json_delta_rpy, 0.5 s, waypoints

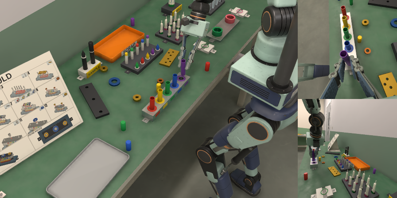R 298 173 106, -14 49 -86, 96 27 0, 17. Base. Camera -387 1126 1051, 48 -52 -70, -73 -68 1

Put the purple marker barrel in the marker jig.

{"arm": {"position": {"x": 1.7, "y": 4.3, "z": -5.9}, "rotation": {"roll": -0.1, "pitch": 0.2, "yaw": -0.2}, "grip": 0.06}, "base": {"forward": 0.0, "left": 0.1, "turn_left": 0.0}}
